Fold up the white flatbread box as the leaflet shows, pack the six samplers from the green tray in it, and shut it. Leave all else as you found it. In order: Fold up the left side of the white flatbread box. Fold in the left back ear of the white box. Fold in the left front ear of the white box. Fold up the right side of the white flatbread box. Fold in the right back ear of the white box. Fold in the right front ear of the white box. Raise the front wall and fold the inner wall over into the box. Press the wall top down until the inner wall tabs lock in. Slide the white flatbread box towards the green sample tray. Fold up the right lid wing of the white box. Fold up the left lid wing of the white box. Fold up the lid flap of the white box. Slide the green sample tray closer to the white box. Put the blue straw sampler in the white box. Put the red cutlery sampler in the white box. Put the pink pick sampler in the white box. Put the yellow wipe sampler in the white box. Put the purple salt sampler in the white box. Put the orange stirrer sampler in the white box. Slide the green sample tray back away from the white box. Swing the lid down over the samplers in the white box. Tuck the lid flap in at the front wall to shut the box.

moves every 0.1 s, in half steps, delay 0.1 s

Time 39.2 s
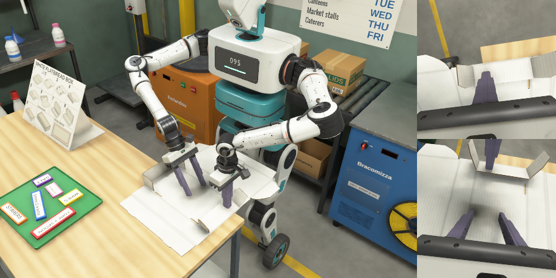C536 R487741492537586464431500427065e427657577 L514739469502600499432501427000e580640455

hold
hold
hold
hold
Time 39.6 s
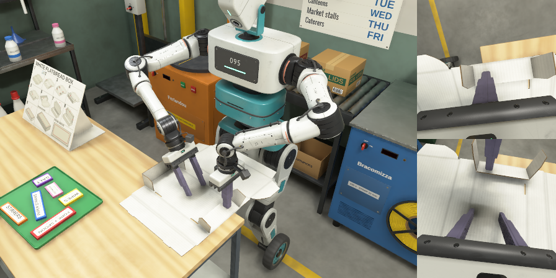C536 R487741492537586464431500427065e427657577 L514739469501600500432500427000e580640455

L505500493
L518480478
L536472462
L548476460
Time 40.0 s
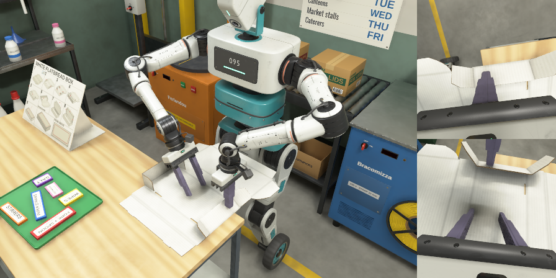C536 R487741492538585464431500427065e427657577 L518735466501600500432500427000e586639455

L560496471
L567514485
L560522508
L548522524e539502508
